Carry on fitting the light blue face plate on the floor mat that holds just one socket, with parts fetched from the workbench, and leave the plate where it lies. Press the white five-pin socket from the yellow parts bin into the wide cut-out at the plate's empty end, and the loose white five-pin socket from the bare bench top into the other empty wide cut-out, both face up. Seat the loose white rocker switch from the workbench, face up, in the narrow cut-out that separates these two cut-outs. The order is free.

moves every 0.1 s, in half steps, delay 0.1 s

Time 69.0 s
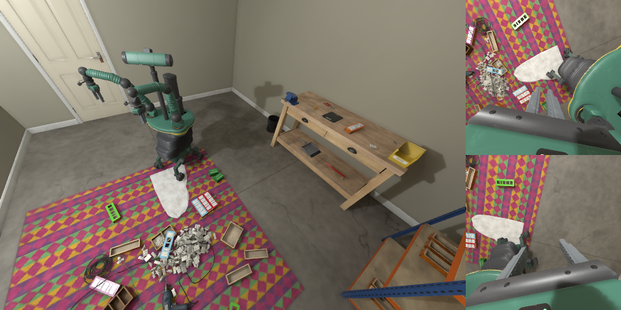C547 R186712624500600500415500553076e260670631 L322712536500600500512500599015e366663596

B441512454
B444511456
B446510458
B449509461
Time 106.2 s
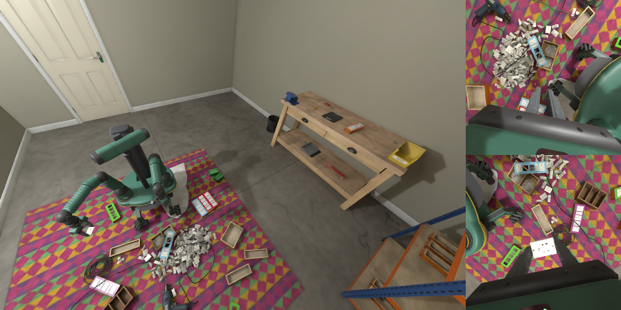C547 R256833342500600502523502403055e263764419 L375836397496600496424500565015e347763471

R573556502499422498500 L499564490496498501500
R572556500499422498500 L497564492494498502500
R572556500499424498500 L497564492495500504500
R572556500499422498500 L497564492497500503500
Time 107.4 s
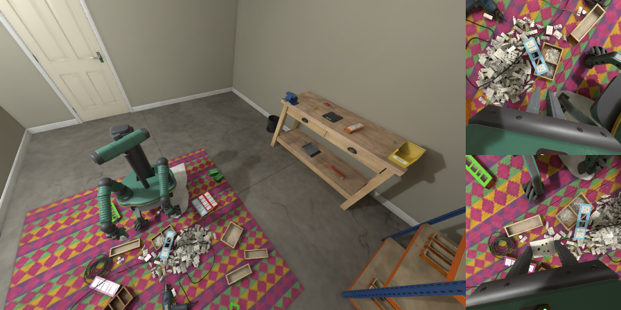C547 R303869341498600502592501539055e277770407 L373877390489599488424499565015e368767462

R570554500499422498500 L497562492496500501500
R570556499499422498500 L497564492495498504500
R571556498499422498500 L499564490
R572556500499422498500 L499562490496500501500
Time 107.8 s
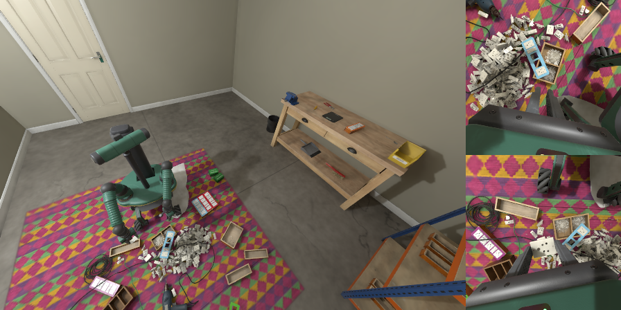C547 R318881341498600502555500583055e284776399 L373890388487598486424499564015e377771456

R572556500499422498500 L497562491494500502500
R572556500499422498500 L497564492
R571556498499422498500 L497564491496500501500
R571556498499422498500 L497562491496500501500
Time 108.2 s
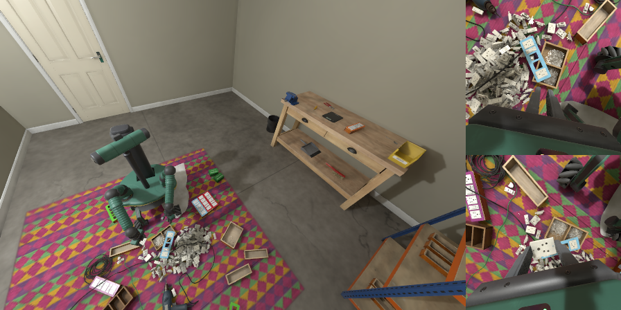C547 R334892341498600501500499600055e291785391 L372903386485597483424500565015e384778448

R570556500499422498500 L496562489494500502500
R570556500499422496500 L493562487495500504500
R571556498499422498500 L489562487
R570558499499424498500e541564477 L487560488496500501500
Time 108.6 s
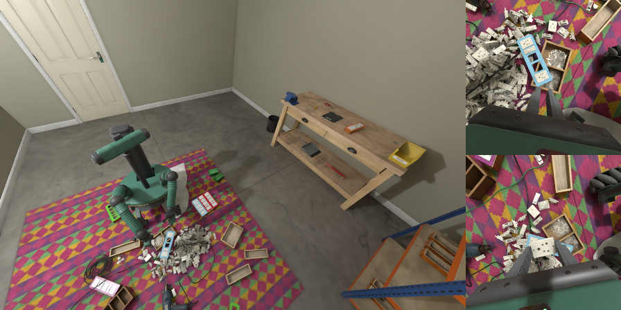C547 R349904340498600501445499584055e299797384 L371917384483597481424499565015e389786439

R566562502499424498500e540566481 L485560486494498502500
R556568508499422496500e533562484 L483558483
R543576512499422498500 L481558481496500501500
R528582520499422498500 L479558482496500501500
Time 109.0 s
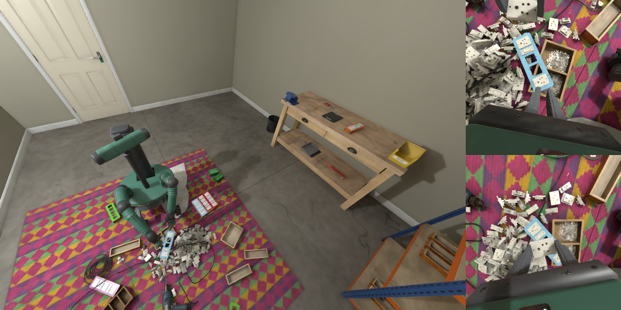C547 R361919342499600500409499540055e307812380 L367929380481596478424500564015e389795429

R516584526499428498500 L479558482497500503500
R506586528499454498500 L479558482495500504500
R502584529 L479556482
R501570525499498498500 L481546483496500501500
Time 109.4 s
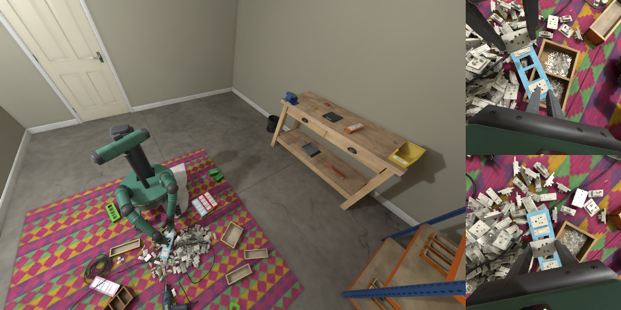C547 R364937347499600500400499506055e310822379 L363942376479595476424499564015e389806421

R500552519 L487534488496500501500
R501528510 L494518494
R499510503500500500500
hold
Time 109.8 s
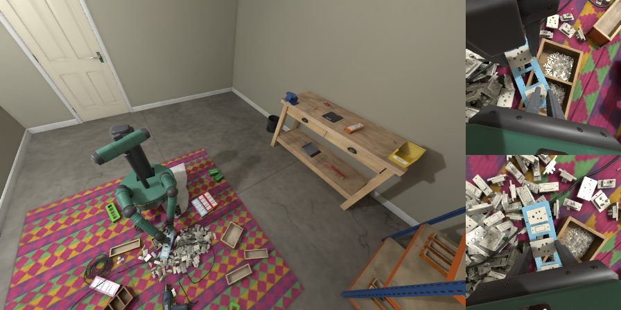C547 R364944350500600500400500506055e312826379 L361946374478594474424500564015e389810418

R500500500
hold
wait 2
R499504498
hold
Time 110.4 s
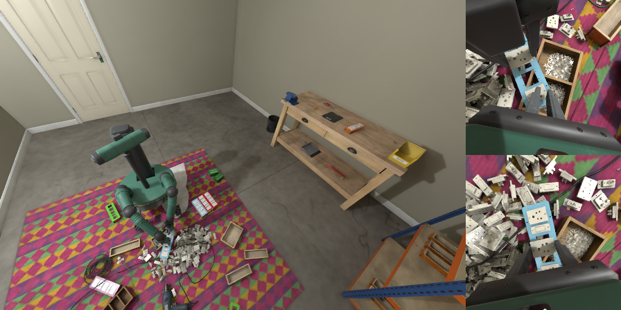C547 R364944350500600500400500506055e312826379 L361946375478594474424500564015e389810418

hold
R500502500
hold
hold
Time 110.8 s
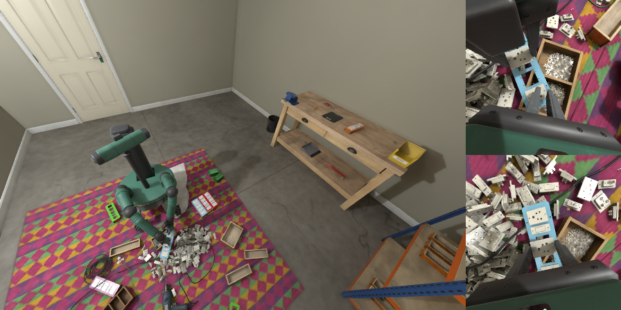C547 R364944350500600500400500507055e312826379 L361946375478594474424500564015e389810418

R500508500 L500510500
R500518500 L500522500498498501500
R498526501 L498528501
R498528501 L498528501
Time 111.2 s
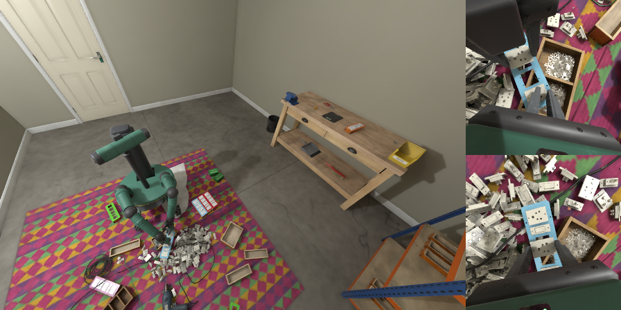C547 R364947350500600500400500507055e312829379 L361950375478594473423500564015e389813417

R500524500499498498500 L500524500
R499516498 L500518500
R499508498 L499510498
R500504500
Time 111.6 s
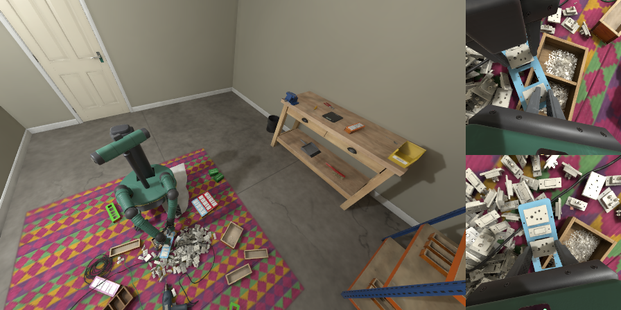C547 R363951350500600500400500506055e312832378 L361953374478594473423500564015e389817415

hold
hold
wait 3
R500506500
R499512498500502500500
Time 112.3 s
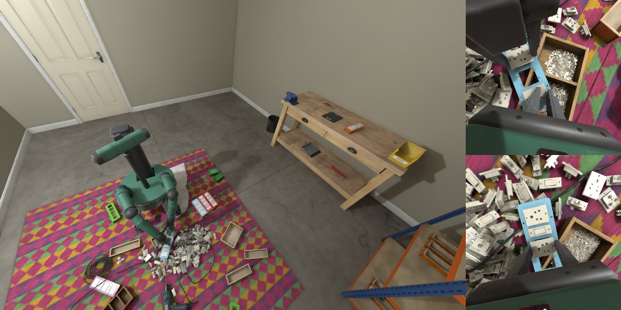C547 R364952350500600500400500506055e312832378 L361953374478594473423500564015e389817415

R500514500 L500504500
R498514501
R498514501 L500506500
R498514501 L500508500
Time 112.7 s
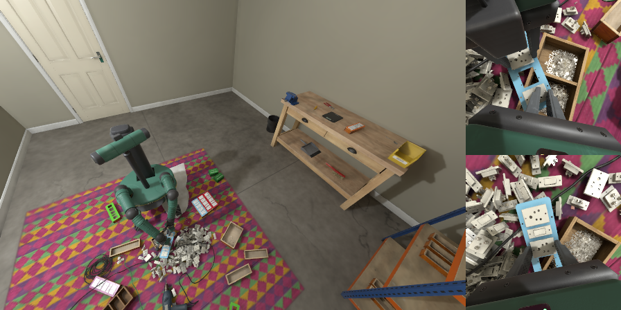C547 R364953350500600500400500506055e313834378 L361953374478594473423500564015e389817415

R498518501 L500510500
R498522501 L500512500
hold
hold
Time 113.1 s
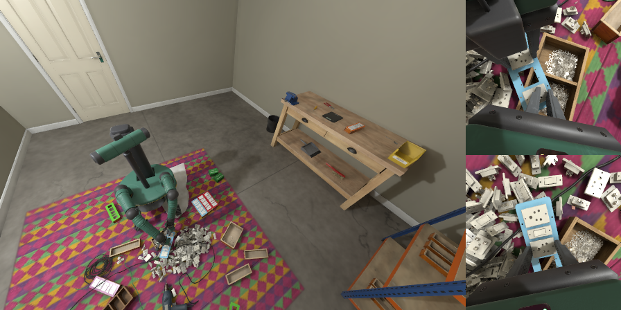C547 R364954350500600500400500507055e313835378 L361954374478594473423500564015e389817415

hold
R497520503 L499512503
R497524503 L499514503
R497526503501500502500 L499516503
R496524506
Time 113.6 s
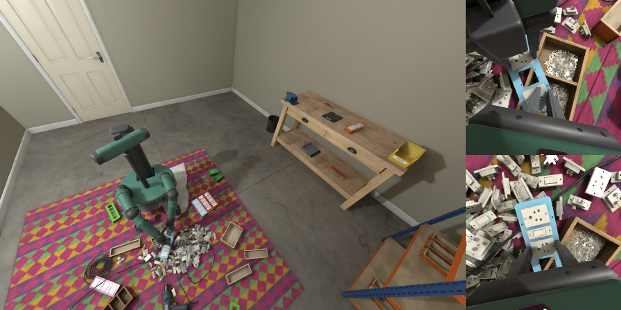C547 R364955350500600500400500507056e313836379 L361954374478594473423500564015e389817415

hold
R496524506
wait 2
R497516503 L499514503
R497508503 L499510503
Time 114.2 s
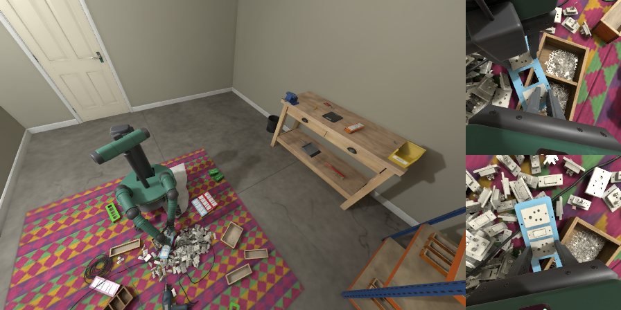C547 R364955350500600499400500507055e313836379 L361954374478594473423500564015e389817415

R498500501 L500508500
R498494501 L500506500
hold
hold
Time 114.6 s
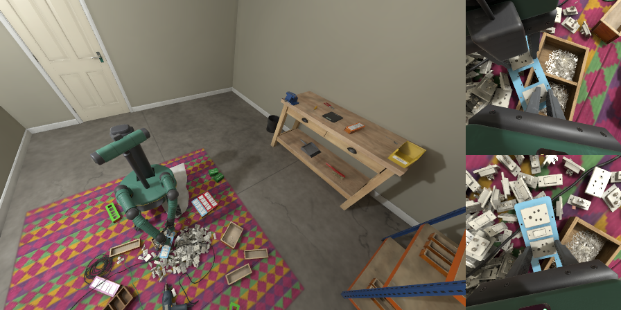C547 R364955350500600500400500507056e313835378 L361954374478594473423500564015e389817415

hold
R498500501 L501504502
R498502501501498502511
L500502500
L500502500
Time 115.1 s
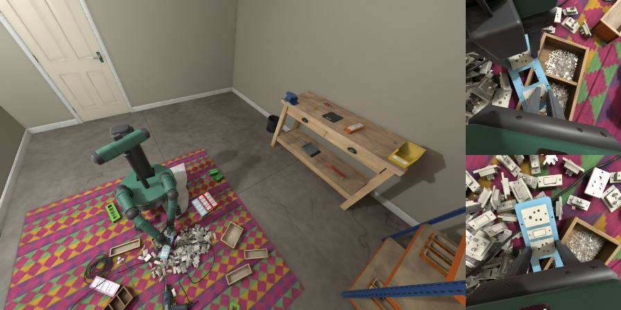C547 R363955349499600500400499506067e313835379 L361954374478594473423500564015e389817415

R501504502
hold
hold
R500500500
R500492500 L500498500
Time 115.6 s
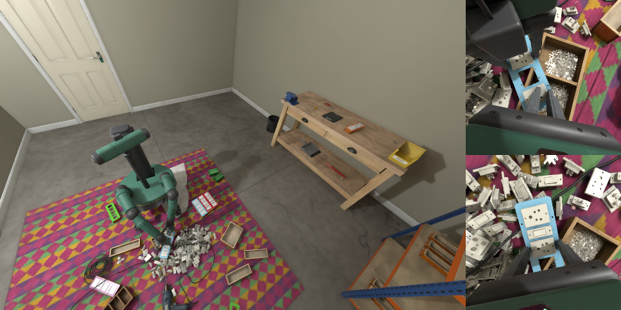C547 R364955350499600500400499506067e313836379 L361954374478594473423500564015e389817415

R500482500 L500494500
R500468500 L500492500
R500456500 L498490501
R498444501 L498488501
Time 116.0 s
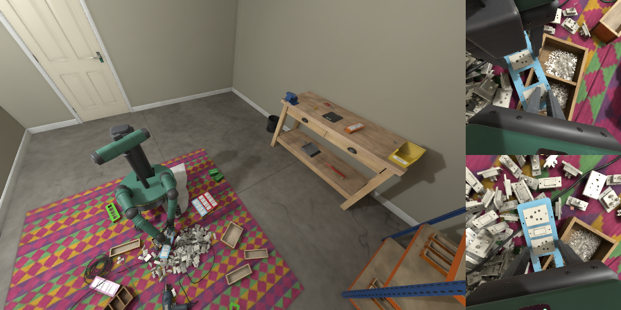C547 R364950350499600500400499506067e312830379 L361952374478594473423500564015e389815416

R499438498 L500484500
R500442494 L507468502
R499448490 L512450504
R499442485 L518428508
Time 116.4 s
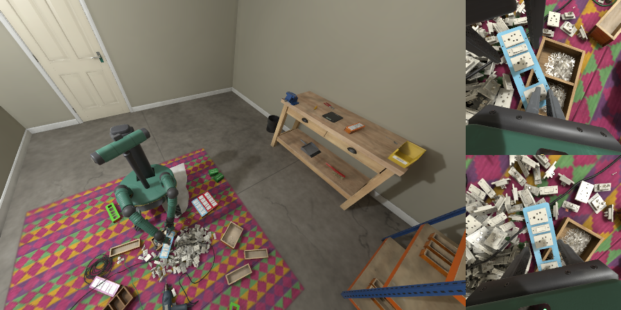C547 R363937349499600500400499506067e310820379 L362946375478594473423500564015e390809419

R498434482 L519412510
R498440482 L518420508
R500456487 L513444506
R500478494 L507474502
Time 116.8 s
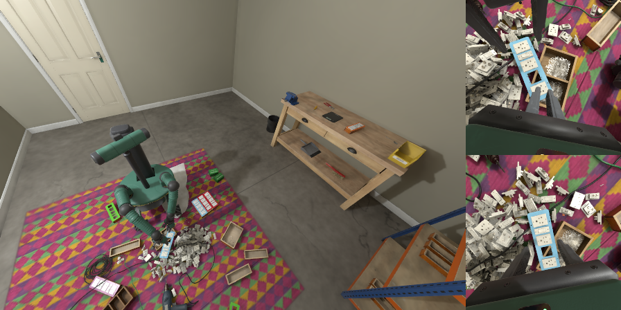C547 R363925345499600500400499506067e307814379 L365930376478594473423500564015e392796430

L503492501
hold
hold
hold
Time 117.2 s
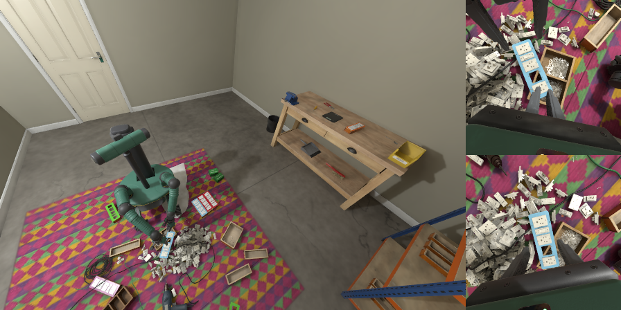C547 R363923345499600500400499506067e307814379 L366927377478594473423500564015e392796431

hold
hold
hold
hold
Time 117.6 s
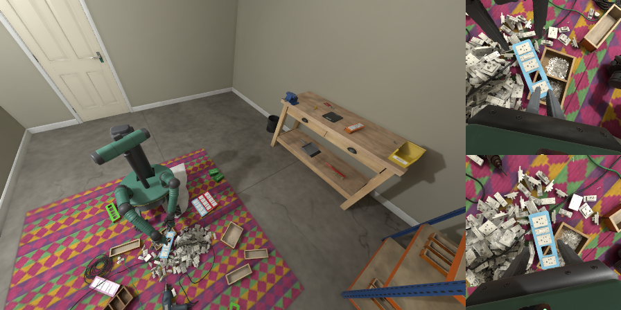C547 R363923345499600500400499506067e307814379 L366927377478594473423500564015e393796431

hold
hold
hold
hold
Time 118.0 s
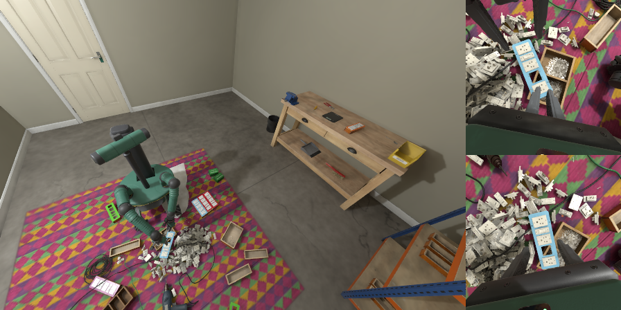C547 R363923345499600500400499506067e307814379 L366927377478594473423500564015e393796431

done
